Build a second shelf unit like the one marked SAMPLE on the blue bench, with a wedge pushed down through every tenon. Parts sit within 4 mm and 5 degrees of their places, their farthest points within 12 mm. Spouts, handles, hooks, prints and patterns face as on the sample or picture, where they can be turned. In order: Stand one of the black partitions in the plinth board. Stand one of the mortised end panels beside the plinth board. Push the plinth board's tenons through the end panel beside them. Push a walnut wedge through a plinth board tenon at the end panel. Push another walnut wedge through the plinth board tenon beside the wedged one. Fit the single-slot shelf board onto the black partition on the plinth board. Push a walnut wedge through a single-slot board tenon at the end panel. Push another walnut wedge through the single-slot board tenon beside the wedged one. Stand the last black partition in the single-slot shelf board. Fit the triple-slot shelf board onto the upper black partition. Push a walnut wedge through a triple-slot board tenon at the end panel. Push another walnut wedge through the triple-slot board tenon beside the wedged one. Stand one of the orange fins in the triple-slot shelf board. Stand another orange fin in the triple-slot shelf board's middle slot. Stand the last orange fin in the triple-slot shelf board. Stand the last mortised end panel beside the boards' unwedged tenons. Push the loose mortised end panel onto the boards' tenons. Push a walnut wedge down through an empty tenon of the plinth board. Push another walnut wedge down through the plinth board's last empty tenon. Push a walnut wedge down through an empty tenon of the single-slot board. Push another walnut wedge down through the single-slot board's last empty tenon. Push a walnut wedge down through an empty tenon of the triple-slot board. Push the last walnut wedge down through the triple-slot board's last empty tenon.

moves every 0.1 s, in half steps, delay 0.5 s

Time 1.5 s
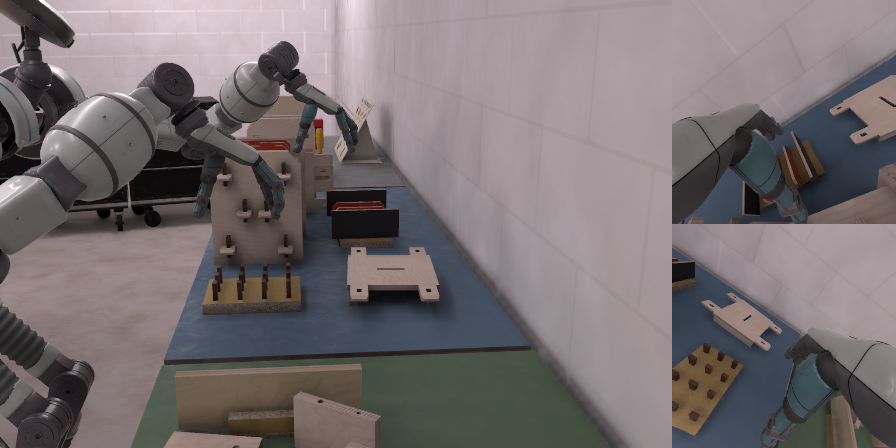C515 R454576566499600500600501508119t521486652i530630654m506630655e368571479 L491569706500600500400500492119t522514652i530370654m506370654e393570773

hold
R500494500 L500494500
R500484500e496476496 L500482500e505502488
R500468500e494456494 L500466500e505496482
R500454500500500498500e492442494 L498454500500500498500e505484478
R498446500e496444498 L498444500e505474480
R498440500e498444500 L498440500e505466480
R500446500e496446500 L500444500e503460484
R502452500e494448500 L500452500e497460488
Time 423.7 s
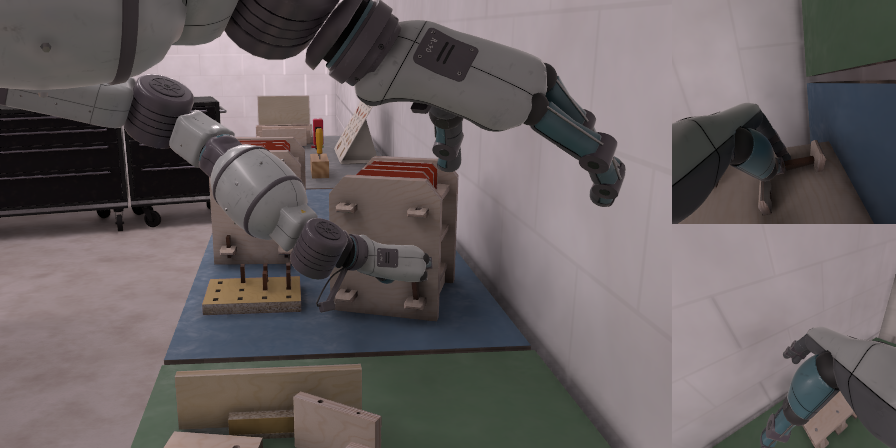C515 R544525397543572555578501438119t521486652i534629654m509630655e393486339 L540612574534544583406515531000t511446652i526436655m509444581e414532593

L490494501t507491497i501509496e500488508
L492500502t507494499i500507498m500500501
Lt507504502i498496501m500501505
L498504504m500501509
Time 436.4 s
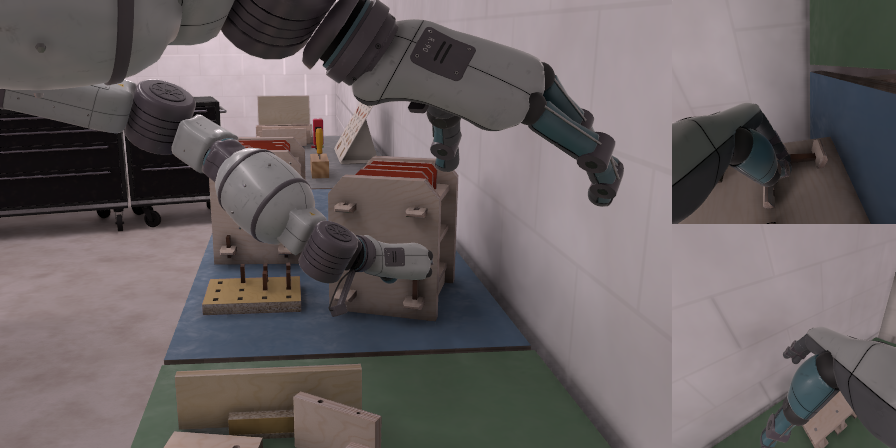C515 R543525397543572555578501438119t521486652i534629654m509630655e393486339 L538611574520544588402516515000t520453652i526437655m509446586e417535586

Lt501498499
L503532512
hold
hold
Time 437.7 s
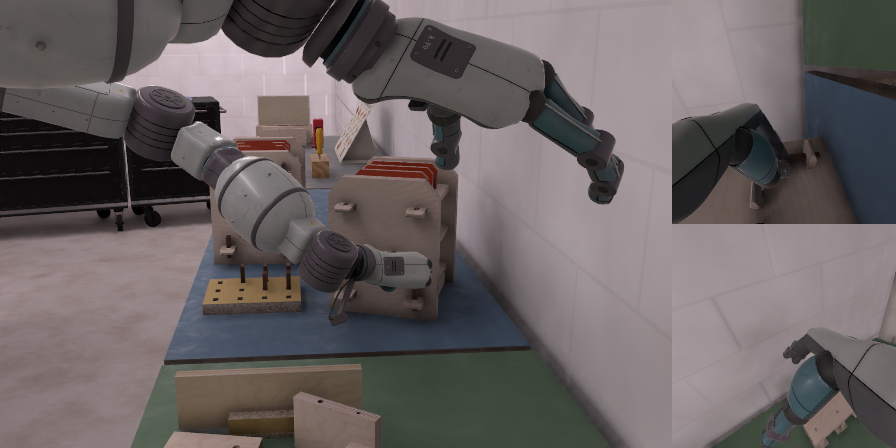C515 R543525397543572555578501438119t521486652i534629654m509630655e393486339 L538616574520544588402516515000t520453652i526437655m509446586e416538584

hold
hold
L500534508
L502536508
L502538508i501499500e501508490
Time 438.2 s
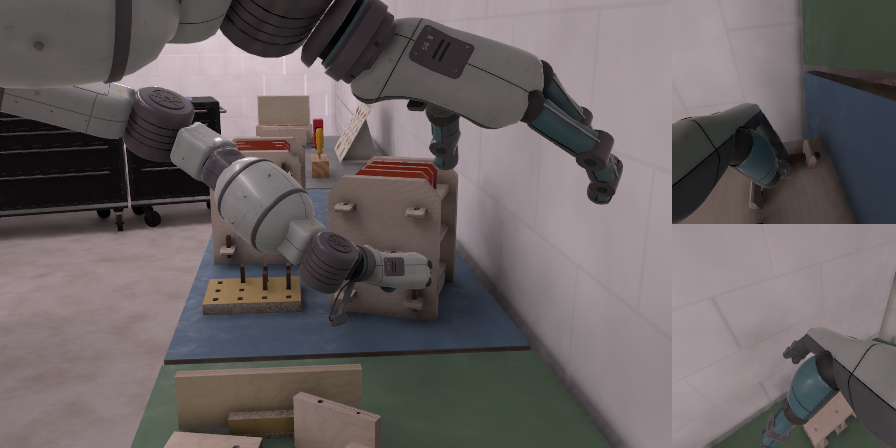C515 R543525397543572555578501438119t521486652i534629654m509630655e393486339 L538616574520543588402516515000t520453652i526437655m509446586e416538584

L502538508
hold
L500536508
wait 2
L498518502
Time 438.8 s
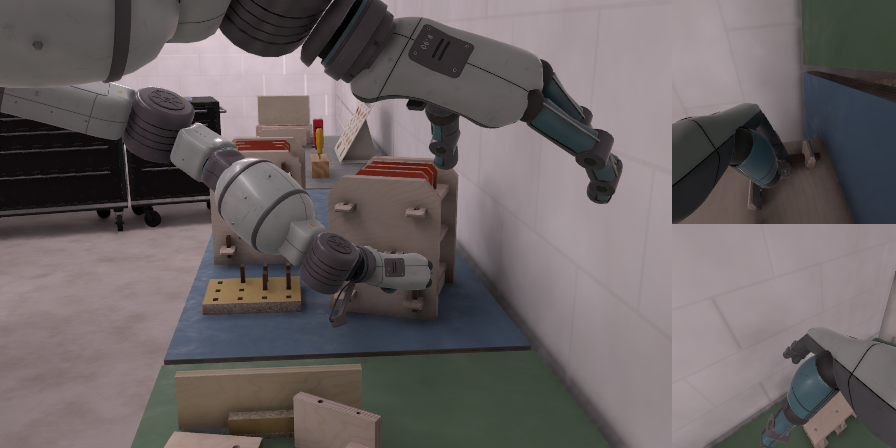C515 R543525397543572555578501437119t521486652i534629654m509630655e393486339 L538616574520543588402516515000t520453652i526437654m509446586e417538583

L496500494i501498500
L497486482498508504500t500501500i500495501m500500502
L490478469498514502500t500508500i499487502m500500505
L456478466498508500500t500512500i499481502m500500507e488476535
L415490470498498500500i498483501e482486539
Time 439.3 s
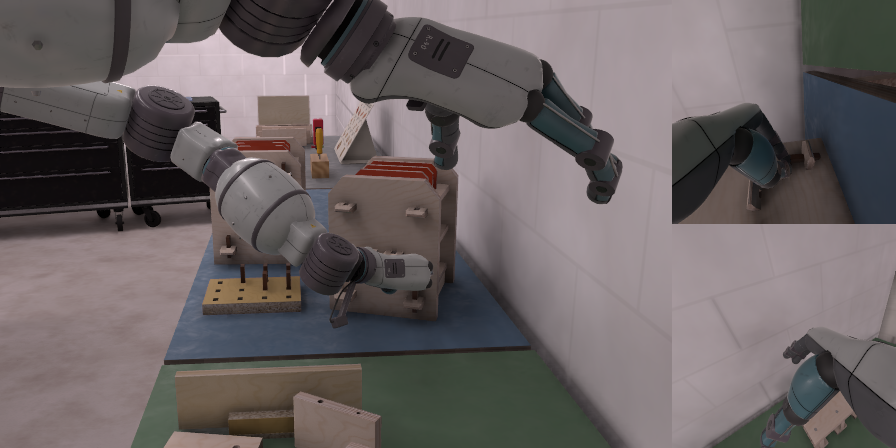C515 R543525397543572555578501438119t521486652i534629654m509630655e393486339 L538616574520543588402516515000t520453652i526437654m509446586e417538583

L393504481498492502500t501505501i499491499e476496547
L388510498498488502500t501500501i499498499e471502551
L389512514498486502500i499501499e467504552
L391508526498484502500e463502554
